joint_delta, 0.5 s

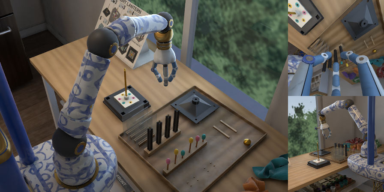R joints -13 28 1 81 -10 77 83, 538 73 241, -6 -18 -98, 41 -90 14, 28, tips 0 -22 147, 19 11 147, -19 11 147. Torso joints 579. Base. Camera -173 -707 1135, 45 58 -68, 79 -61 0

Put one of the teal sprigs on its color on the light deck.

R635591472432542509357501t500500499i500500500m500500500 B500500500
